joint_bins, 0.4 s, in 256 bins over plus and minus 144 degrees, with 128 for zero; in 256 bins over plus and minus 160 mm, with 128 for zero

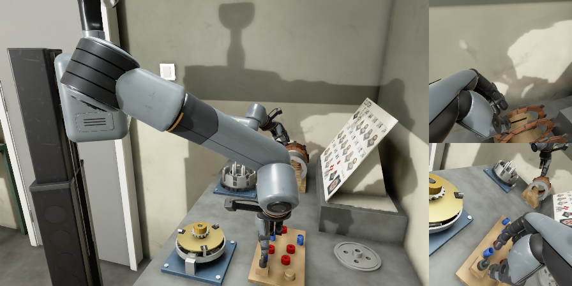R joints 33 99 -62 99 141 -46 -85, 438 -432 94, 0 0 -100, 40 92 0, 13, tips 17 26 124, 25 67 125, 6 43 75, -13 40 67. L joints 48 24 -49 63 1 -65 123, 786 155 146, 51 -24 -83, -51 -86 -7, 12, tips 16 -32 124, 25 -61 125, 6 -61 125, -13 -40 66. Torso joints 715. Base. Camera 194 -963 524, 22 93 -30, 97 -23 -1

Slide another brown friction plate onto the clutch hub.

128 128 128 128 128 128 128 34 128 128 128 128 128 128 128 128 128 128 128 128 129 127 128 125 128 130 129 2 128 121 128 127 135 128 128 134 128 128 128 128 128 128 128 128
